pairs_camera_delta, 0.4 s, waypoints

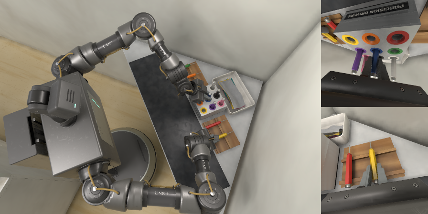R 292 166 1130, 70 0 71, 37 86 -36, 16. L 255 -55 1123, 75 26 61, 3 -94 35, 16. Base. Camera 1969, -6 -35 -93

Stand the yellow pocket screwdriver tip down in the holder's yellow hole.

R: position x=+0 y=-1 z=+0 grip=-6 | L: position x=+0 y=+0 z=-1 grip=+15 | base forward=+0 left=+0 turn_left=+0.0
